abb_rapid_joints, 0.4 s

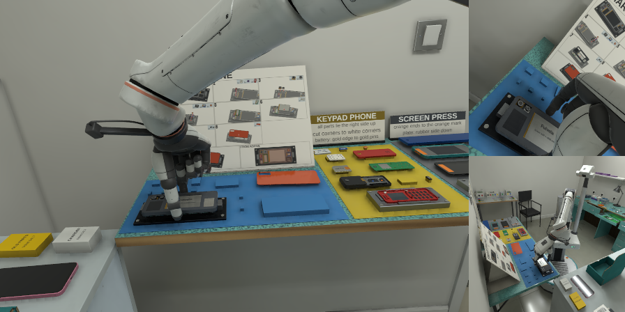R joints 15 9 105 -51 54 52, 606 -227 36, -3 1 -100, 50 -87 -2, 53, tips 21 16 177, 21 117 178, 9 63 93, -14 59 82, -31 58 74. Torso joints 421. Camera 199 216 378, 47 -79 -39, -87 -48 -6
MoveAbsJ [14.8,9.0,105.2,-50.9,53.6,52.1], vmax, fine, tool0;
g_MoveTo 52.6;
Set_thumb [21.4,16.0,176.6];
Set_index [21.3,116.6,177.9];
Set_middle [9.1,63.1,93.0];
Set_ring [-14.2,58.6,82.0];
Set_little [-31.2,57.7,74.4];
Set_torso [421.5];

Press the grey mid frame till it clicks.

MoveAbsJ [14.9,8.3,104.4,-50.4,54.8,50.4], vmax, fine, tool0;
g_MoveTo 52.4;
Set_thumb [21.4,15.7,176.6];
Set_index [21.4,116.3,178.0];
Set_middle [9.1,61.9,104.1];
Set_ring [-14.2,57.4,89.9];
Set_little [-29.9,55.1,84.6];
